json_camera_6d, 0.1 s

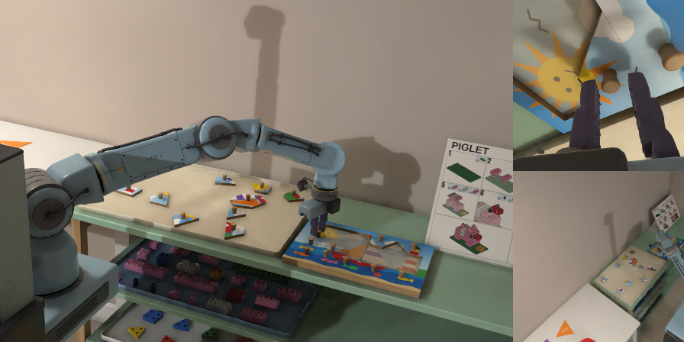R 169 148 1760, -5 91 40, -69 26 -68, 23. Base. Camera 859, 7 -92 -39
{"arm": {"position": [0.169, 0.148, 1.760], "rotation": [0.720, 0.313, -0.619, -0.691, 0.255, -0.676], "gripper": 0.023}, "base": [0.000, 0.000, 0.000]}

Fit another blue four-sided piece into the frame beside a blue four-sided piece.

{"arm": {"position": [0.164, 0.133, 1.758], "rotation": [0.750, 0.305, -0.587, -0.659, 0.266, -0.703], "gripper": 0.023}, "base": [0.000, 0.000, 0.000]}
